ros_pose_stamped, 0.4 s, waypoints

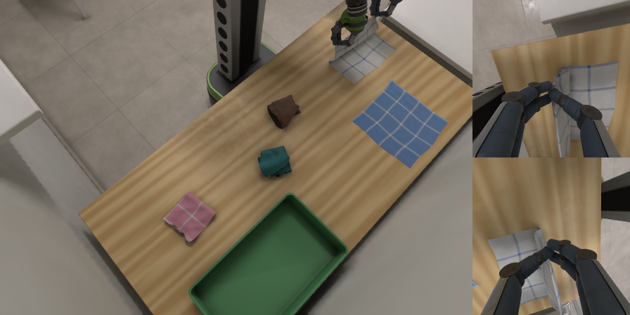R 393 -15 884, -15 3 -99, -97 18 15, 0, tips 0 -6 144, 12 2 146, -12 3 147. L 417 202 883, -14 5 -99, 94 -30 -15, 0, tips 0 5 145, 12 -7 147, -12 -6 147. Base. Camera 640 -835 1750, -22 24 -94, 72 69 1
right_pose: {position: {x: 0.3926, y: -0.0149, z: 0.8837}, orientation: {x: 0.638, y: -0.766, z: -0.059, w: 0.049}}
right_gripper: {position: 0.0000}
right_thumb: {thumb_x: 0.0000, thumb_y: -0.0055, thumb_z: 0.1442}
right_index: {index_x: 0.0115, index_y: 0.0024, index_z: 0.1463}
right_middle: {middle_x: -0.0115, middle_y: 0.0030, middle_z: 0.1467}
left_pose: {position: {x: 0.4170, y: 0.2017, z: 0.8827}, orientation: {x: -0.804, y: -0.589, z: 0.044, w: 0.062}}
left_gripper: {position: 0.0000}
left_thumb: {thumb_x: 0.0000, thumb_y: 0.0049, thumb_z: 0.1446}
left_index: {index_x: 0.0115, index_y: -0.0070, index_z: 0.1470}
left_middle: {middle_x: -0.0115, middle_y: -0.0056, middle_z: 0.1471}
base: {forward: 0.0000, left: 0.0000, turn_left: 0.000}

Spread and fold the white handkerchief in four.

right_pose: {position: {x: 0.3868, y: -0.0144, z: 0.8807}, orientation: {x: 0.638, y: -0.766, z: -0.058, w: 0.047}}
right_thumb: {thumb_x: 0.0000, thumb_y: 0.0177, thumb_z: 0.1300}
right_index: {index_x: 0.0115, index_y: -0.0172, index_z: 0.1350}
right_middle: {middle_x: -0.0115, middle_y: -0.0178, middle_z: 0.1353}
left_pose: {position: {x: 0.4105, y: 0.2025, z: 0.8800}, orientation: {x: -0.805, y: -0.589, z: 0.039, w: 0.058}}
left_gripper: {position: 0.0004}
left_thumb: {thumb_x: 0.0000, thumb_y: -0.0196, thumb_z: 0.1299}
left_index: {index_x: 0.0115, index_y: 0.0144, index_z: 0.1359}
left_middle: {middle_x: -0.0115, middle_y: 0.0158, middle_z: 0.1355}
base: {forward: 0.0000, left: -0.0002, turn_left: 0.000}
